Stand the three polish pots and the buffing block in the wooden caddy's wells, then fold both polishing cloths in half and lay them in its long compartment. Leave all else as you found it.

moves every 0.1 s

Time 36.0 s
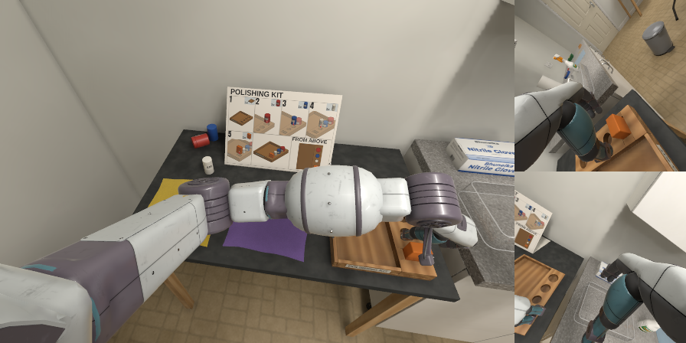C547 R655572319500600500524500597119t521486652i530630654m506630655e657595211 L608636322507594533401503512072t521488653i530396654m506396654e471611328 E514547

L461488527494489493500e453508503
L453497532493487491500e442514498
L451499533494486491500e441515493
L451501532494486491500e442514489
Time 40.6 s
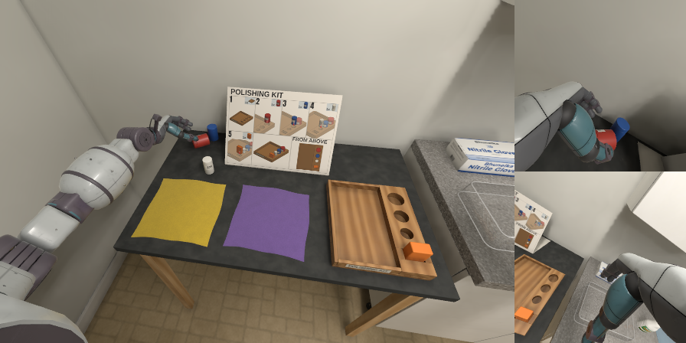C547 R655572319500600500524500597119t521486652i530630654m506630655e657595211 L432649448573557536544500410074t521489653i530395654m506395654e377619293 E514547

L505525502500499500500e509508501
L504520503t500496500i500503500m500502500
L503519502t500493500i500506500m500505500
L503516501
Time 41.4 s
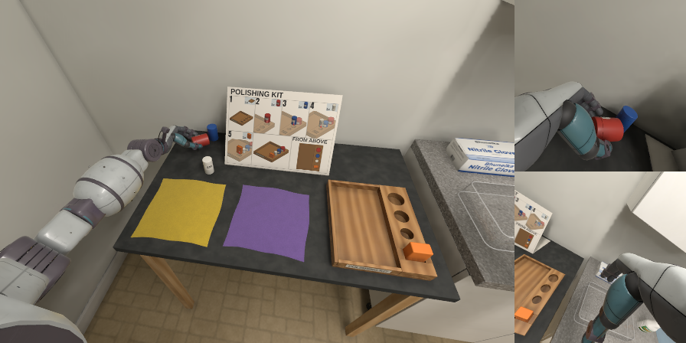C547 R655572319500600500524500597119t521486652i530630654m506630655e657595210 L434661449573557537544500410058t522480653i530403654m506401654e382622294 E514547

Lt500498500i500504500m500506500
Lt499498500i500504500
Lm500505500
Lt500497500i500504500m500505500
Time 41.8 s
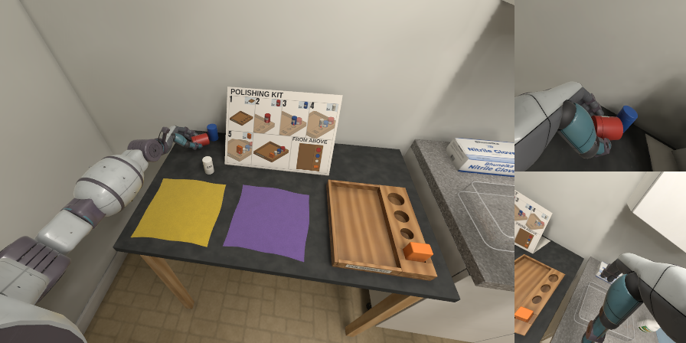C547 R655572319500600500524500597119t521486652i530630654m506630655e657595210 L434661449573557537545500410049t521477653i530408654m506407654e382622294 E514547

Lt500501500i500499500m500505500
Lt501495500i500503500m500501500
Lt501485498i500508499m500502499
Lt502476495i500514497m500505498
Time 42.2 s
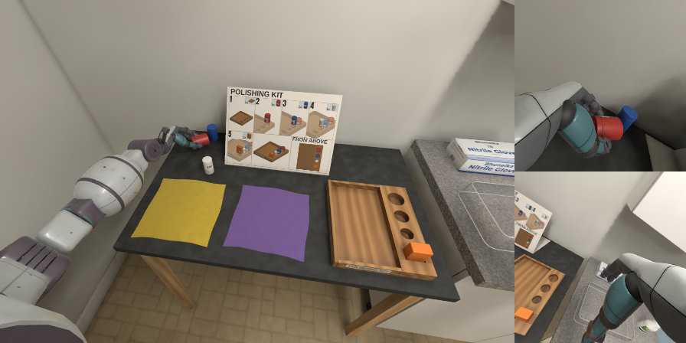C547 R655572319500600500524500597119t521486652i530630654m506630655e657595210 L434661449573557537545500410046t522475653i530409654m506409654e382622294 E514547

Li500514497m500506498
Lt502477495i499516497m500509498
hold
hold
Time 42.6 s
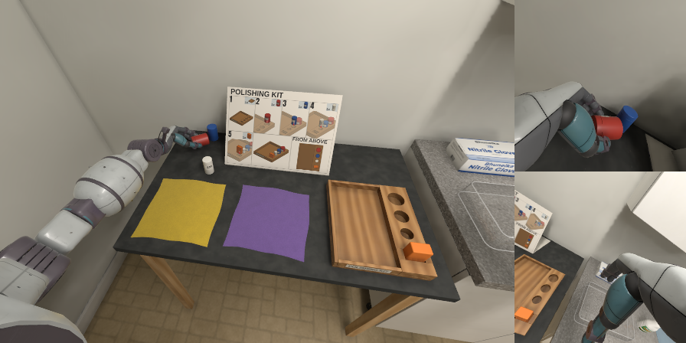C547 R655572319500600500524500597119t521486652i530630654m506630655e657595210 L434661449573557537545500410044t522474653i530409654m505409654e382622294 E514547

hold
L500484500
L501468500t501479495i500515497m501507498
L502457498
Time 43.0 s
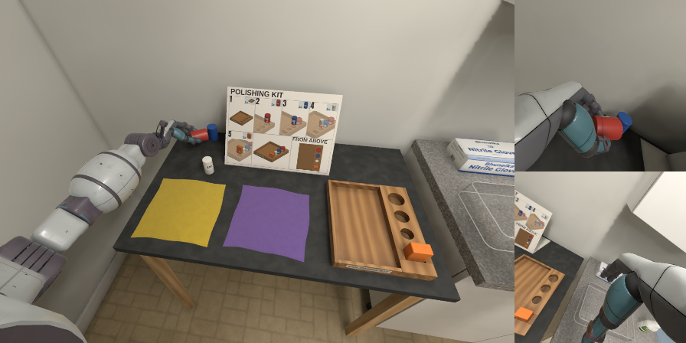C547 R655572318500600500524500597119t521486652i530630654m506630655e657595210 L434652449573557537545500411044t521474653i530410655m506410654e381621293 E514547

L505458492500501501500t501480496i500514497
L514464481502504505500
L523471470504508509500
L529479464505511512500
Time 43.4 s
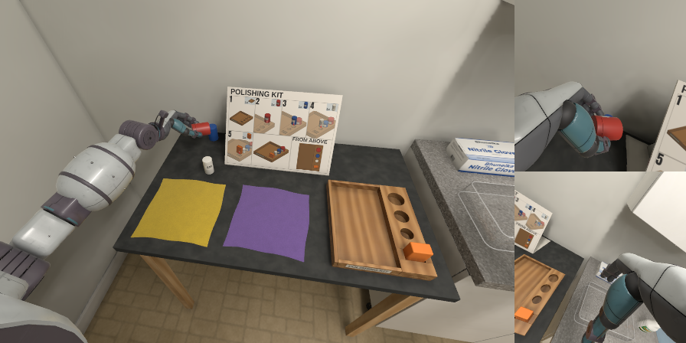C547 R655572318500600500524500597119t521486652i530630654m506630655e657595210 L441638439570563534538508408044t521474653i530410655m506409654e375619289 E514547

L531482464506512512500e481490488
L536487467506512513500t502481496i500513497e486491493
L542490469506512513500
L547492473505512512500
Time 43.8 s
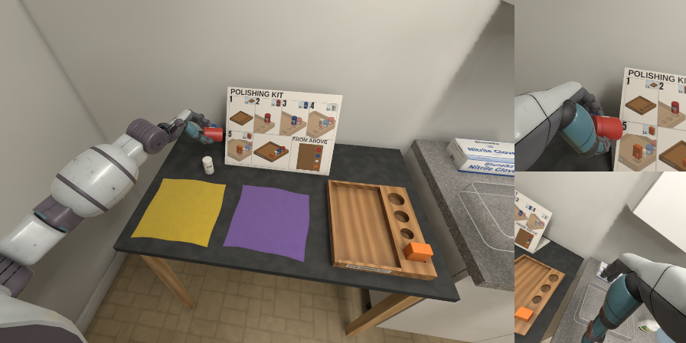C547 R655572318500600500524500597119t521486652i530630654m506630655e658595210 L455634427562572530521521405044t521474653i530410654m506410654e370617286 E514547

L550494475504512511500
L552495479504511510500t502480496
L552497481505510510500
L553498482505510511500
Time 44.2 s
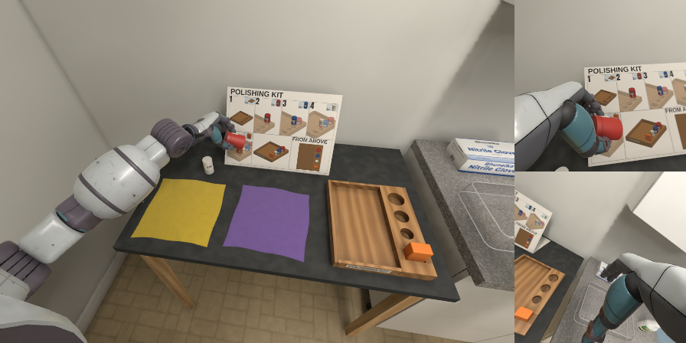C547 R655572318501600500524500597119t521486652i530630654m506630655e658595210 L479632416552581526500531405044t521474653i530410654m506410654e376620289 E514547

L554498483505510511500
L555498483505510511500e523504520
L554499483505511512500
L554498483505511512500
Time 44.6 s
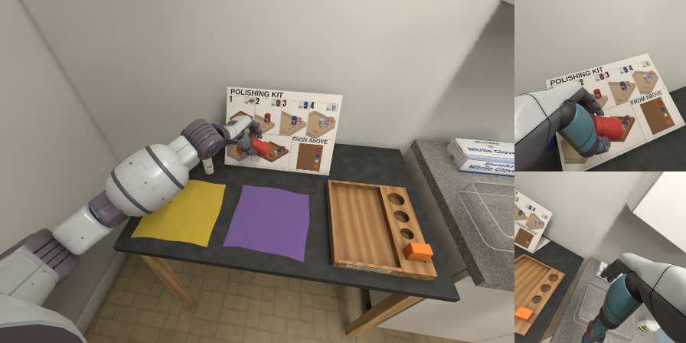C547 R655572318501600500524500597119t521486652i530630654m506630655e658595210 L502632409541588526479536409044t521474653i530410654m506410654e386622298 E514547

L554499483505511511500
L554499483505510511500
L554499483505510512500
L554499482505511512500e535498524
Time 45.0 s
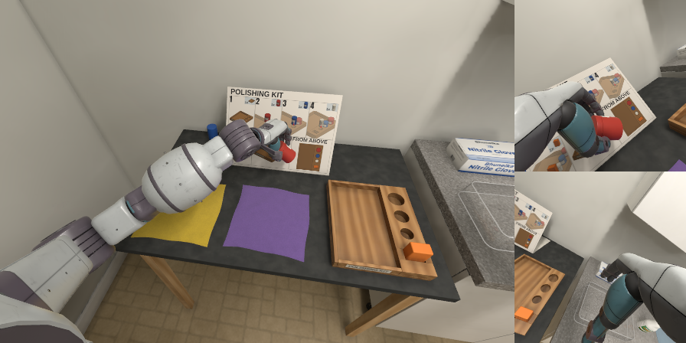C547 R655572318501600500524500597119t521486652i530630654m506630655e658595210 L522632402530591527462538416044t521474653i530410654m506410654e400624307 E514547

L554499482505511512500e535496524
L553499483505510511500e538496522
L554499482505510511500e541496521
L554498482505511512500e543494521
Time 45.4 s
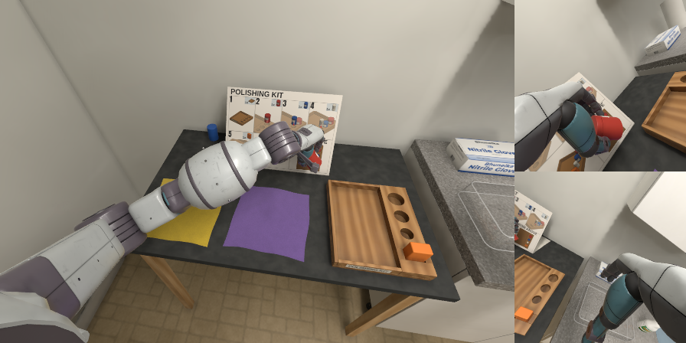C547 R655572319501600500524500597119t521486652i530630654m506630655e658595210 L548632394516594531441535427044t521474653i530410654m506410654e417623317 E514547

L554499482505511512500e544493520
L554499483506510511500e545491519
L554499482505510511500
L554499482505511512500
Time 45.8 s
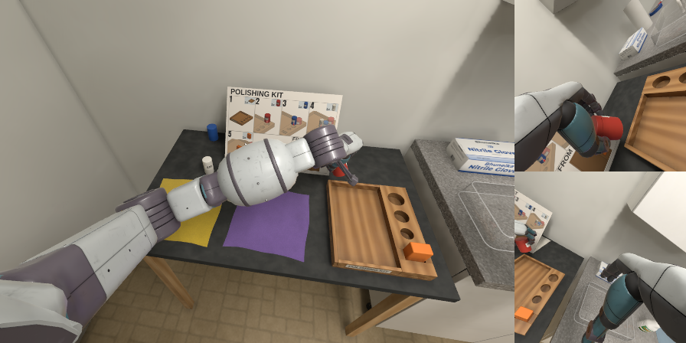C547 R655572318501600500524500597119t521486652i530630654m506630655e658595210 L571632386505593537425528440044t521474653i530410654m506410654e437619325 E514547

L554499482505511512500
L553500482505510511500e550484511
L553499482506510511500e550482510
L553499482506510512500e552481507
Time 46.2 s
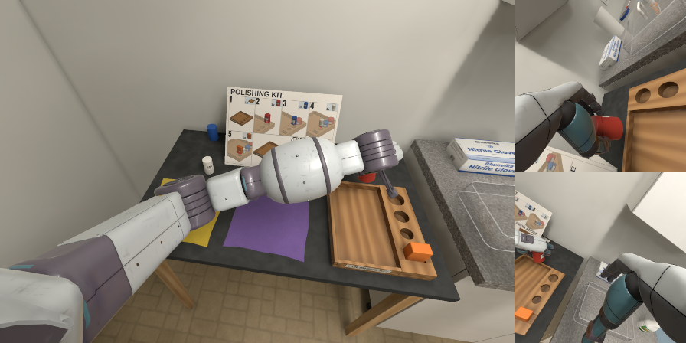C547 R655572319501600500524500597119t521486652i530630654m506630655e657595210 L593632380494589545413517455044t521474653i530410654m506410654e459612330 E514547

L553501481505511512500e553481504
L553500481505511511500e553479501
L551503482505510511500e550472502
L541510485504508509500e539466507
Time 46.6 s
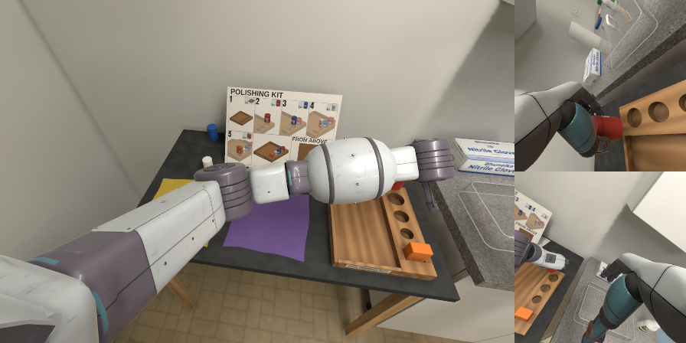C547 R655572319501600500524500597119t521486652i530630654m506630655e657595211 L615634372486583553405503469044t521474653i530410654m506410654e482602331 E514547

L529517490503506506500e527467509
L515522496501504503500e513477507
L505520499e505486505
L500513500e499494503
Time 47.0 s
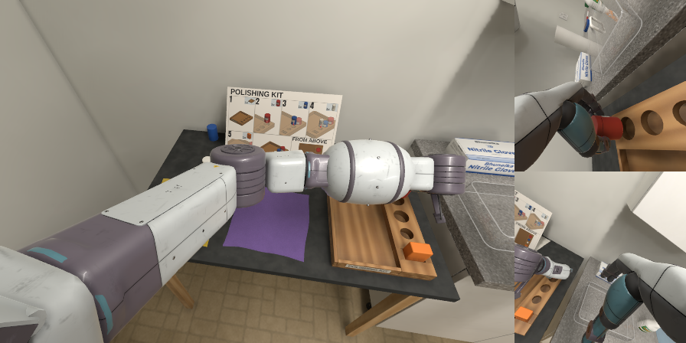C547 R655572319500600500524500597119t521486652i530630654m506630655e657595210 L622642370484581556404499473044t521474653i531410654m506410654e491591334 E514547

L500507499
L500502500
L500501500
hold
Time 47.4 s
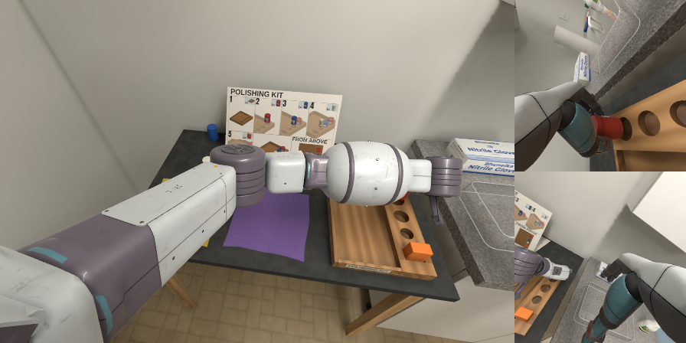C547 R655572319500600500524500597119t521486652i530630654m506630655e657595211 L622644370485582555404500474044t521474653i531410654m506410654e490591334 E514547

hold
hold
L496503493507500498500
L494508486514500496500
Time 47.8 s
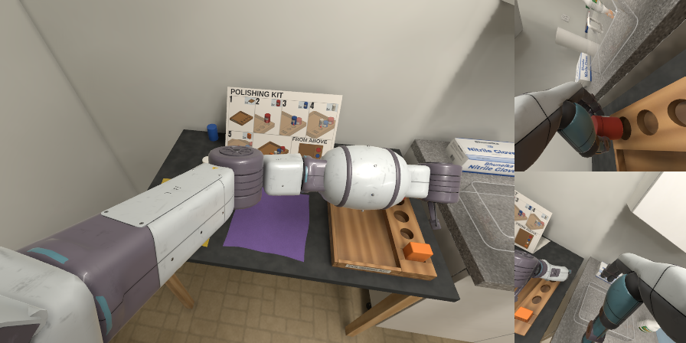C547 R655572319500600500524500597119t521486652i530630654m506630655e657595210 L621644369486578561404504474044t521474653i531410654m506410654e489592334 E514547

L494510483517500496500
L497506487517500497500
L499505493510500498500
L500506497
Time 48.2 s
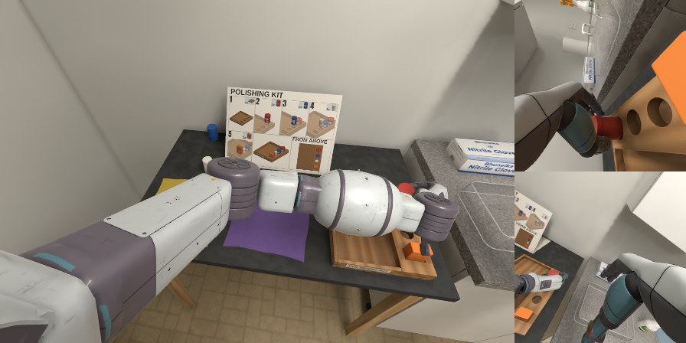C547 R655572319500600500524500597119t521486652i530630654m506630655e657595211 L620647365489567574404512475044t522474653i531410654m506410654e487599331 E514547

L500503499501500500500e501498500
L500503497500500501500e501498501
L500503500494500501500e501497502
L500504504489500502500
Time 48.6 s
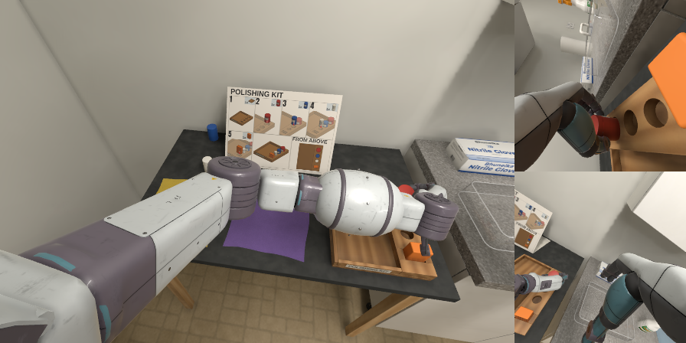C547 R655572319500600500524500597119t521486652i530630654m506630655e657595210 L620648365489570571404510474044t521474653i530410654m506410654e487599332 E514547

L501503507487500502500
L501506507487500502500t503480496
L500508507488500502500
L500507506490500502500
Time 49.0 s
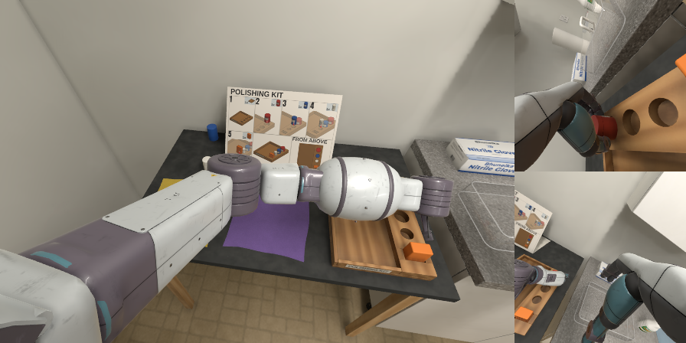C547 R655572319500600500524500597119t521486652i530630654m506630655e657595210 L620652367486581558404503473044t522474653i531410654m506410654e488597332 E514547

L500506503
L500504501i499514497
Lt501479495
hold
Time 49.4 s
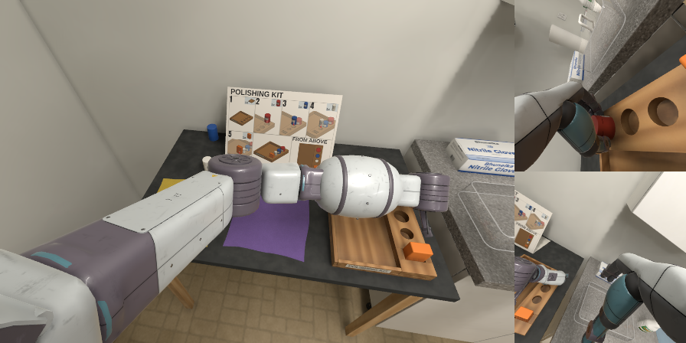C547 R655572319500600500524500597119t521486652i530630654m506630655e657595211 L620653368486582555404501473044t522474653i530410654m506410654e489597332 E514547

hold
L500501500t501489498i499507499m500504499
Lt501500500i500501500m500501500
Lt500501500i500499500m500499500
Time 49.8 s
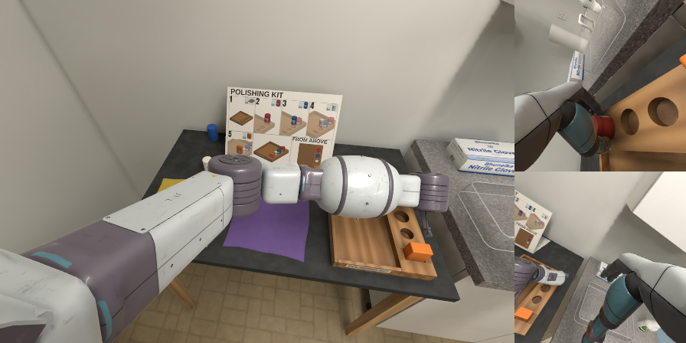C547 R655572319500600500524500597119t521486652i530630654m506630655e657595210 L620653368486582555404501473045t522475653i530409654m506409654e489597332 E514547

hold
Lt501500500i500499500m500499500
Lt500501500i500499500m500499500
Lt500505500i500495500m500495500
Lt500509500i500492500m500492500
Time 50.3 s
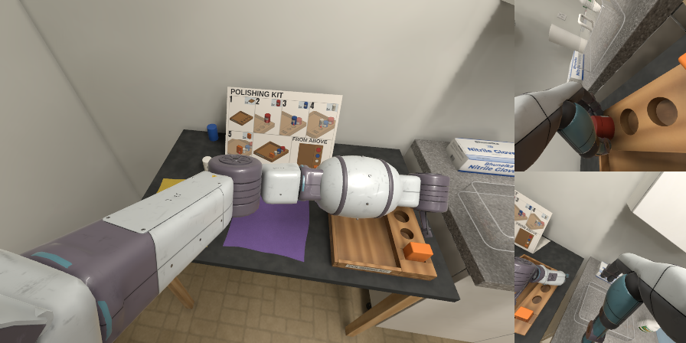C547 R655572319500600500524500597119t521486652i530630654m506630655e657595210 L620653368486582555404501473054t522479653i530405654m506405655e489597332 E514547

Lt500506500i500494500m500494500
Li500498500
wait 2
L500491500
L500476500
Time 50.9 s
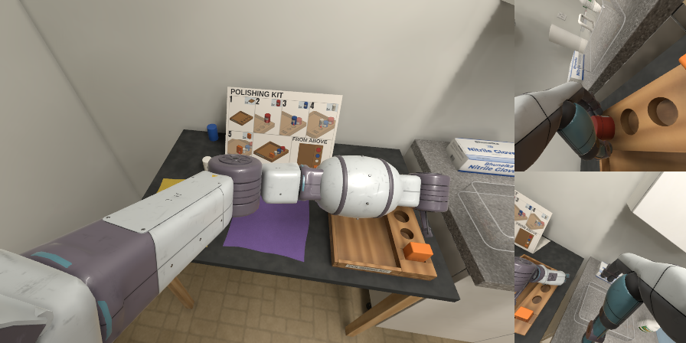C547 R655572319500600500524500597119t521486652i530630654m506630655e657595210 L620652368486582555404501473063t522484653i530401654m506400655e488597332 E514547

L497464502t500502500i500497500m500497500e495482511
L490461504499500500500e490480514
L477469508t500502500e477486515
L460484514498499500500e461495516
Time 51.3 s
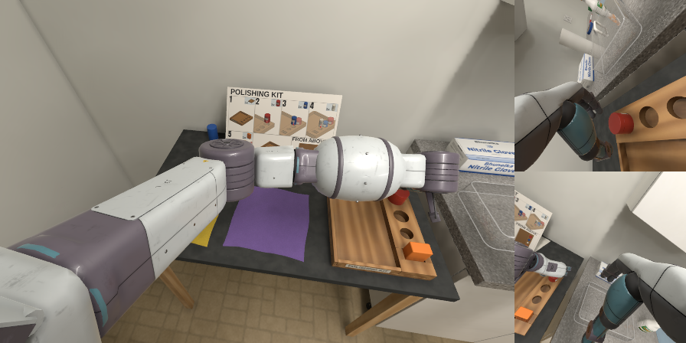C547 R655572319500600500524500597119t521486652i530630654m506630655e657595211 L615637370486582555404502474067t522485653i530398654m506398655e483590338 E514547

L449496518497499499500e450500515
L446500520497500499500e446500512
L446499520498500500500e447498509
L447500519497500500500e448498507
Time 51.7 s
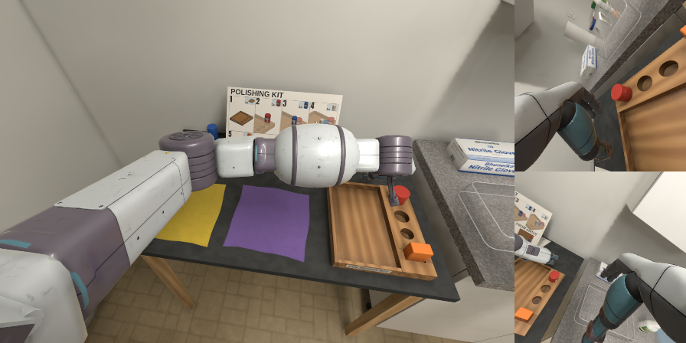C547 R655572319500600500524500597119t521486652i530630654m506630655e658595210 L594635377487584553404502474067t522486653i530398654m506398655e461589343 E514547

L447502518e448498505
L447501519498499500500e448496502
L446500519497499500500e449494500
L446500519497500500500e449493498
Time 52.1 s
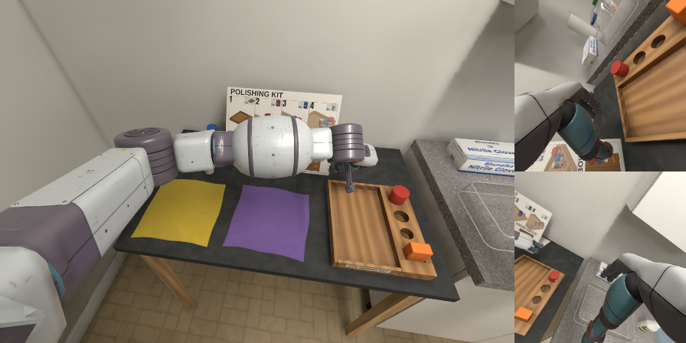C547 R655572319500600500524500597119t521486652i530630654m506630655e657595210 L570636385488586550404502473067t522486653i530398654m506398655e438588344 E514547

L447501519497500500500e450493496
L448500519497500500500e452491494
L447500518e453490492
L447500518498500500500e454489491
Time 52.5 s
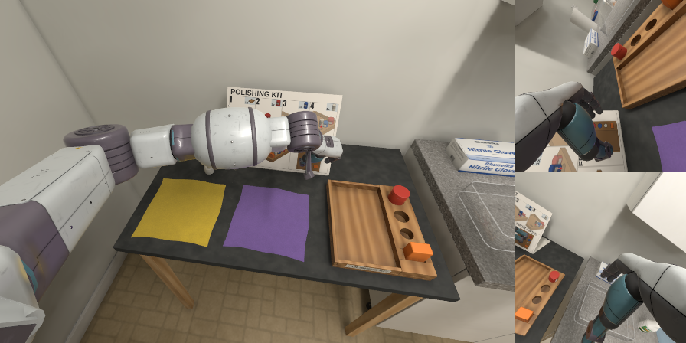C547 R655572319500600500524500597119t521486652i530630654m506630655e657595210 L547636393488588547404501474067t522486653i530398654m506398655e416584342 E514547

L447500519497499499500e455488490
L447499519497499499500
L447499519498500500500
L447500519498500500500
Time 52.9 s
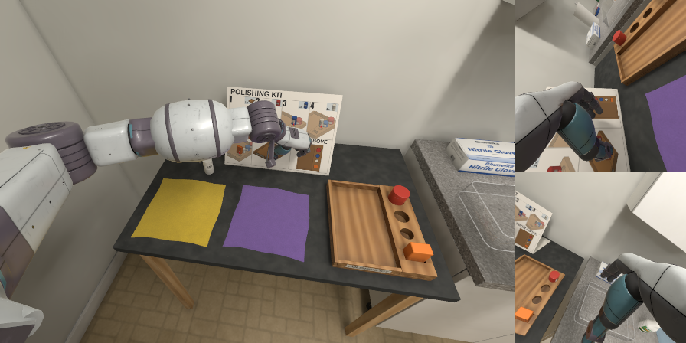C547 R655572318500600500524500597119t521486652i530630654m506630655e657595210 L527635399489589544404501473067t522486653i530398654m506398655e397579336 E514547

L447500519497500500500
L447501518497500500500e466483485
L448500519498500500500e468483485
L448500519498499500500e470485484
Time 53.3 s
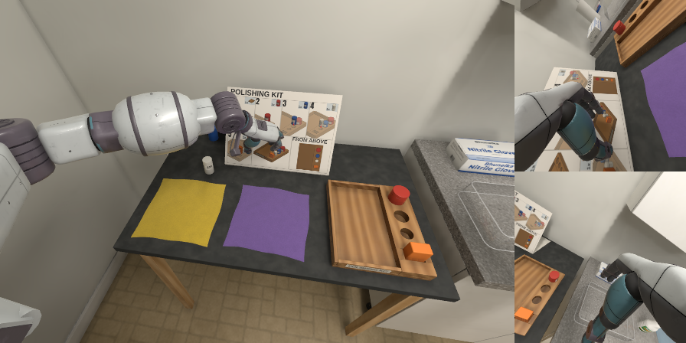C547 R655572319500600500524500597119t521486652i530630654m506630655e657595210 L502636408490591541404501474067t522486653i530398654m506398655e382573329 E514547

L447500518497499499500
L447498519497500499500
L447500519
L447501519498500500500
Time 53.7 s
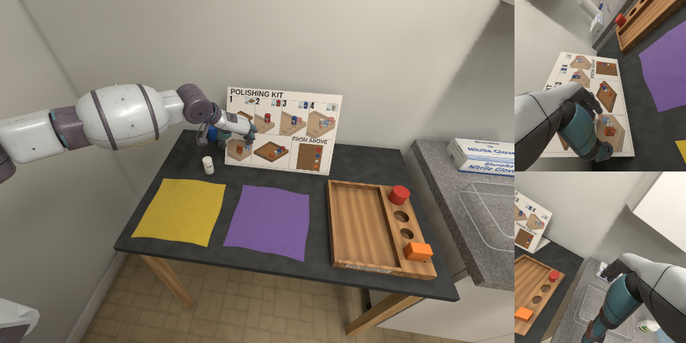C547 R655572319500600500524500597119t521486652i530630654m506630655e657595210 L479635416491592538404501474067t522486653i530398654m506398655e371568322 E514547

L447500519e482490487
L448499520498500500500e485490489
L449500522498500500500
L450500524497499500500
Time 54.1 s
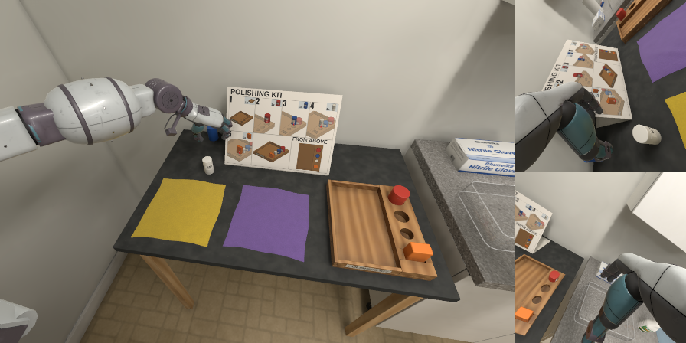C547 R655572318500600500524500597119t521486652i530630654m506630655e657595210 L459635424491593536403501474067t522486653i530398654m506398655e364565317 E514547

L454501529497499500500
L459500537497500500500
L476500544497500499500e524504521
L499499548497500499500
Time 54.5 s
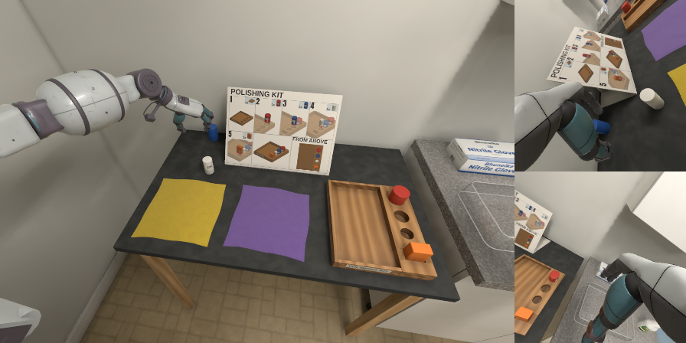C547 R655572319501600500524500597119t521486652i530630654m506630655e658595211 L440636440493595531404501474067t522486653i530398654m506398655e369566321 E514547

L518500549497500500500
L529505546
L527508537499499502500
L518512523
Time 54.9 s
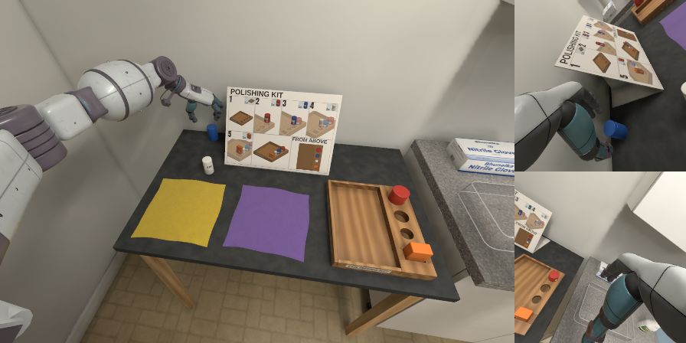C547 R655572319501600500524500597119t521486652i530630654m506630655e657595210 L448637459493596526403501474067t522486653i530398654m506398655e391570336 E514547

L508513511
L502509504
L501504502501500500500
L501502501500500500500
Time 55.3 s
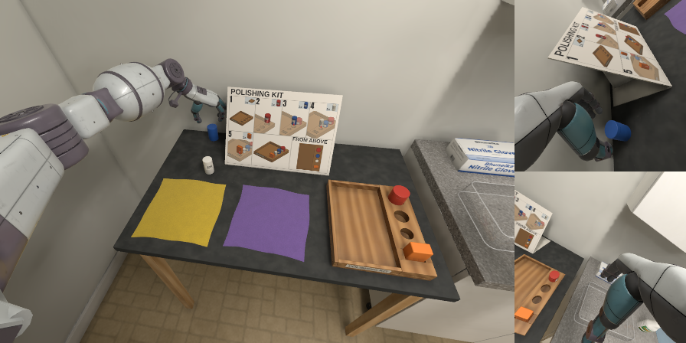C547 R655572319501600500524500597119t521486652i530630654m506630655e658595211 L451641462493596527404500473067t522486653i530398654m506398655e397572338 E514547

hold
hold
hold
hold
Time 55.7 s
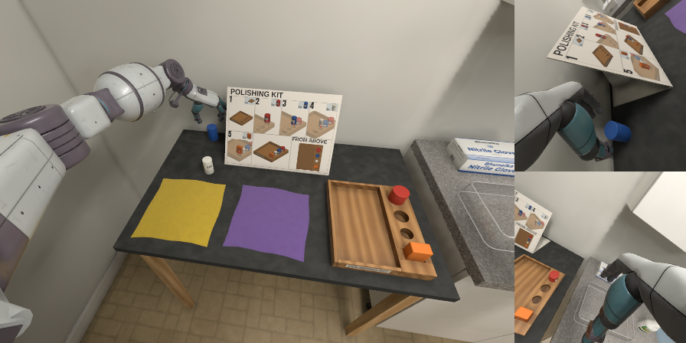C547 R655572319500600500524500597119t521486652i530630654m506630655e657595210 L451641462492596527404500473067t522486653i530398654m506398655e397572338 E514547

L502511500e503502501
L504522500e507507501
L504527499e508511501
L502523500t500497500i500502500m500502500
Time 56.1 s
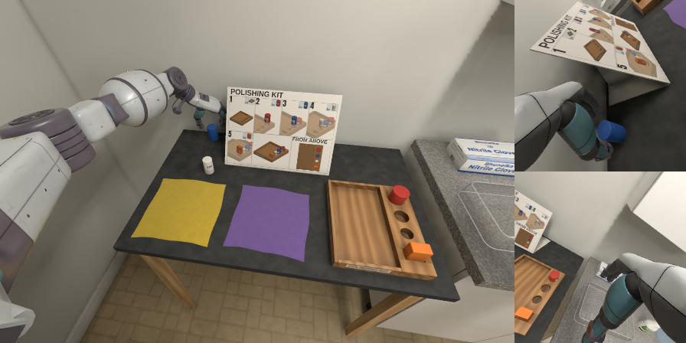C547 R655572318500600500524500597119t521486652i530630654m506630655e657595210 L452649462492596526404500473067t522486653i530398654m506398655e400575339 E514547

L500521501t500494500i500505500m500505500
L499519500m500505500
L500511499t500496500i500505500m500505500
L500503500t500499500i500501500m500501500
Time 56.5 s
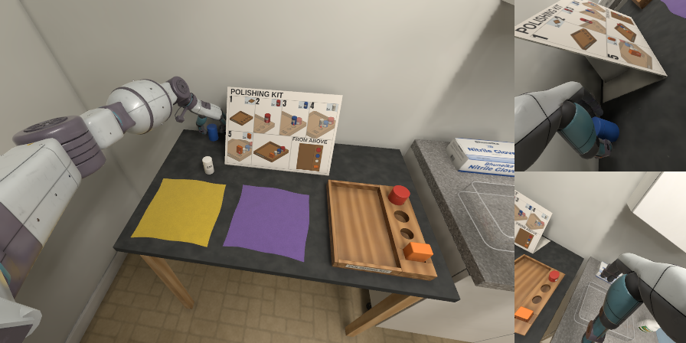C547 R655572318500600500524500597119t521486652i530630654m506630655e657595210 L452656462493596526404500473057t522480653i530403654m506403655e403578339 E514547

Lt500491499i500506499m500503499
Lt499499500i500503500m500503500
Lt499497500i500505500m500506500
Lt500502500i500506500m500508500
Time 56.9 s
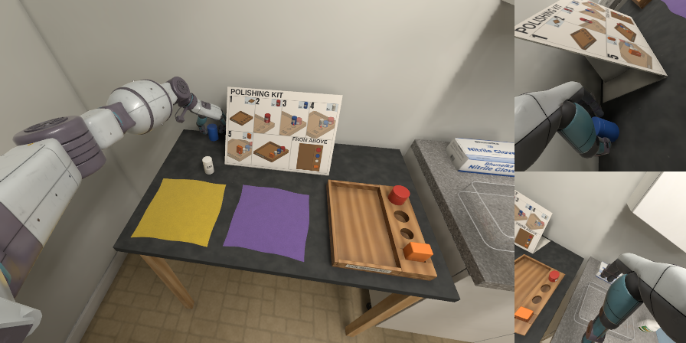C547 R655572319500600500524500597119t521486652i530630654m506630655e657595210 L452656462492596527404500473049t521477653i530408654m506407654e403578339 E514547

Li500504500m500505500
Li500504500m500505500
Li500503500m500504500
Lt500499500i500499500m500501500
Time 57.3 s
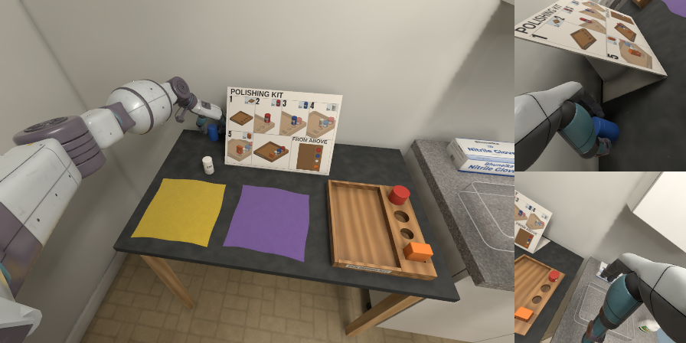C547 R655572319500600500524500597119t521486652i530630654m506630655e657595210 L452656462492596527404500473043t521478653i530414654m506414654e403578339 E514547

Lt500491499i500503499m500501499
Lt500499500i500500501m500501500
Li500502500
Lt500493500i500503500m500502500
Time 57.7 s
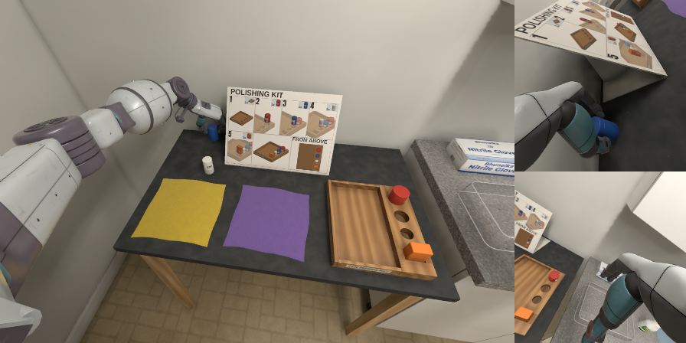C547 R655572319500600500524500597119t521486652i530630654m506630655e657595210 L452656462492596527404500473041t521476653i530414655m506415654e403578339 E514547

Lt501483497i500509497m500505498
Lt502476495i500512497m500507498
Lt502479495
Lt502478495i499514497m501509498
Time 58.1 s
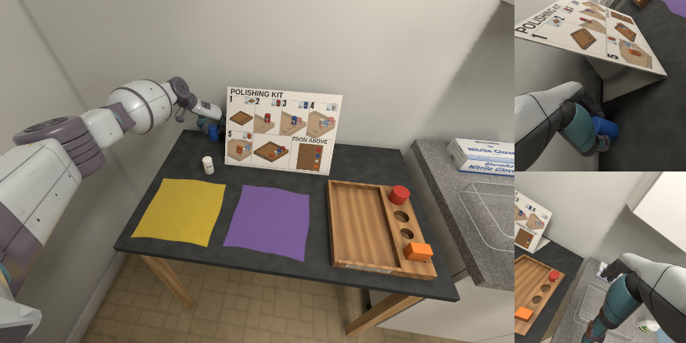C547 R655572319500600500524500597119t521486652i530630654m506630655e657595210 L452656462492596527404500473036t522472653i530416654m505416654e403578339 E514547

Lm501510497
hold
L500498500m500509497
L500485500t501479495i500513496m500508497
L500470499t501480496i500512497
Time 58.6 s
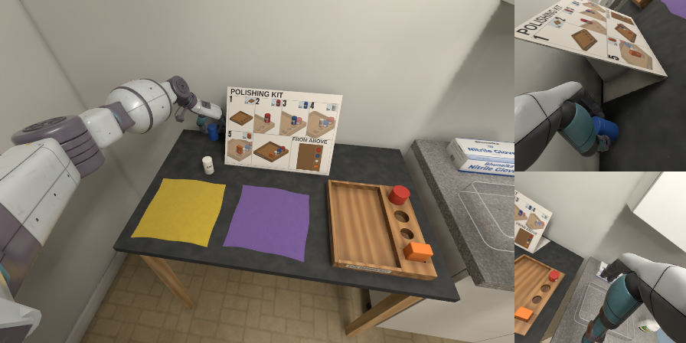C547 R655572318500600500524500597119t521486652i530630654m506630655e657595210 L452656462492596526404500473035t522472653i530416654m506416654e402578339 E514547

L498459497t501481496e481479497
L497460490i499511497m501507498e476479494
L491470476500501499500t501482496e461485484
L485483461500502499500i499510497e450490474
